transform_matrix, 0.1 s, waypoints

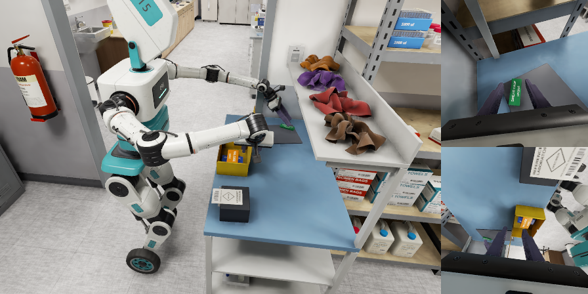R 551 -195 1025, -1 62 -78, -100 -2 0, 41. L 769 329 875, 66 -9 -75, -14 -99 0, 60. Base. Camera 521 -1021 1621, -9 81 -58, 99 12 2
right matrix: 0.011 -1.000 -0.012 0.551 -0.784 -0.016 0.620 -0.195 -0.620 0.002 -0.785 1.025; gripper: 0.041
left matrix: 0.738 -0.143 0.659 0.769 -0.108 -0.990 -0.094 0.329 0.666 -0.002 -0.746 0.875; gripper: 0.060
base: 0.000 0.000 0.000

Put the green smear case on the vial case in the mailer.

right matrix: 0.015 -1.000 -0.011 0.550 -0.784 -0.018 0.621 -0.195 -0.621 -0.001 -0.784 1.025
left matrix: 0.738 -0.143 0.659 0.770 -0.108 -0.990 -0.094 0.328 0.666 -0.002 -0.746 0.848
